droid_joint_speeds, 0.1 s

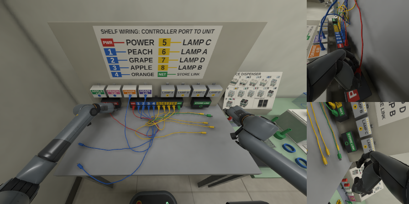R joints -31 66 4 128 7 -48 27, 474 -470 141, 26 -53 -81, 96 21 17, 16, tips 17 24 108, 26 69 109, 6 43 74, -13 40 66. L joints 12 45 -16 97 63 -41 -89, 656 300 55, 76 16 -63, -13 99 10, 3, tips 16 -32 107, 25 -58 109, 6 -45 63, -14 -42 57. Torso joints 703. Base. Camera 129 -3 621, 72 -2 -70, -3 -100 0

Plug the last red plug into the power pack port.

[-0.06, -0.02, 0.05, 0.03, -0.01, 0.02, -0.01, 0.84, 0.000, 0.000, 0.000, 0.000, 0.000, 0.000, 0.000, 0.000, 0.000, 0.000, 0.000, 0.000, -0.16, 0.04, 0.04, 0.22, -0.10, 0.01, 0.11, 1.00, 0.000, 0.000, 0.000, 0.000, 0.000, 0.000, 0.000, 0.000, 0.000, 0.000, 0.000, 0.000, 0.000, 0.001, 0.000, -0.01]
